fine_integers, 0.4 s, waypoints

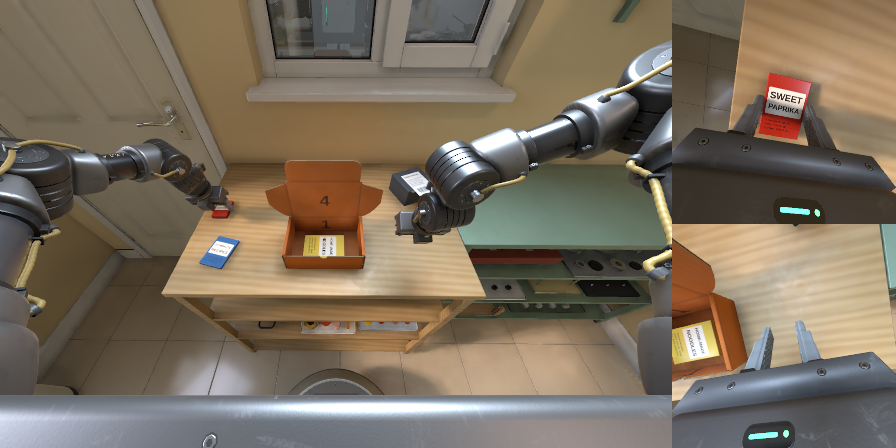R 501 -197 121, 46 0 -89, -1 -100 0, 32. L 691 412 17, 34 0 -94, -1 -100 0, 54. Base. Head 0 50. Camera 126 0 599, 64 0 -77, 0 -100 0
50084,-19655,12097,-30531,176,-7371,3192,69131,41170,1686,30923,-114,5487,5435,0,0,0,-4,8728

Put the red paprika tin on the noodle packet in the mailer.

50141,-19631,12080,-30537,174,-7362,3192,64849,38756,7456,30525,-3510,4819,5092,3,0,-2,14,8726
